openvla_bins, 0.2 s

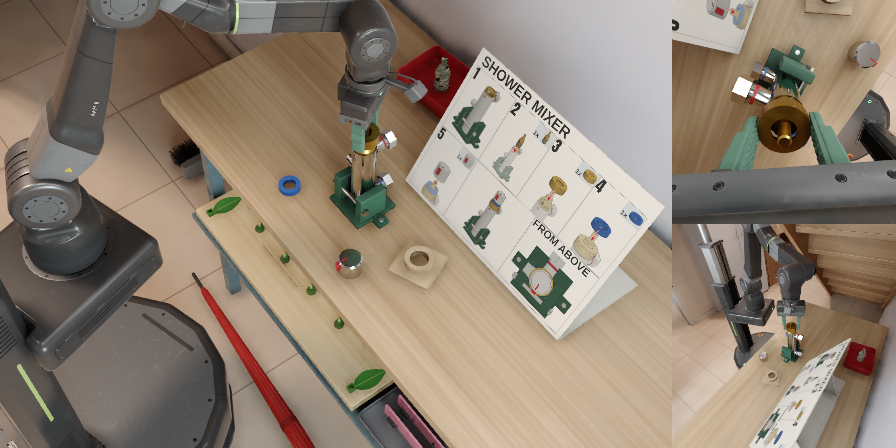R 49 -154 1553, 0 59 81, -40 74 -54, 48. Camera 1368, 0 -58 -81

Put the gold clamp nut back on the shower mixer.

128 132 134 128 128 128 87
